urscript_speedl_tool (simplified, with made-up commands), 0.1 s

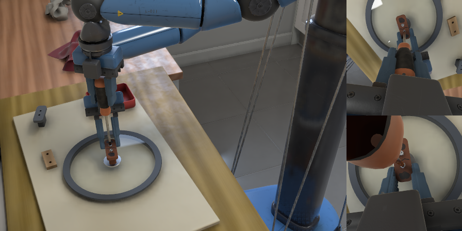R -167 735 822, 13 81 -57, -97 -1 -22, 26. L -164 585 807, 0 100 -1, -97 0 24, 29. Base. Camera 801, -1 62 78, 100 1 0

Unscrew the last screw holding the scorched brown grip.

right: speedl(in_tool([0.000, 0.000, 0.000, 0.00, 0.00, 0.00]), a=5)
right: rq_move(254)
left: speedl(in_tool([0.000, 0.000, 0.000, 0.03, -0.01, -1.98]), a=5)
left: rq_move(254)
set_base([0.000, 0.000, 0.00])
